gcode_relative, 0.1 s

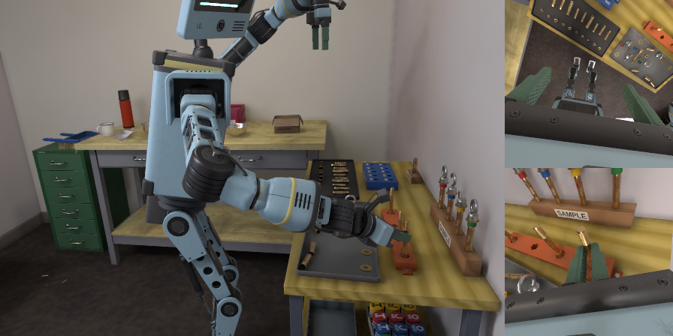R 506 -540 82, 87 19 -45, 22 -98 0, 9. L 453 26 536, 1 0 -100, 0 -100 0, 110. Base. Camera 71 -1334 558, 8 95 -31, 99 -10 -6

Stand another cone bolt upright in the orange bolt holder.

T1 G91 G1 X0.1 Y0.4 Z-4.0 A0.0 B0.0 C0.0 S0.3
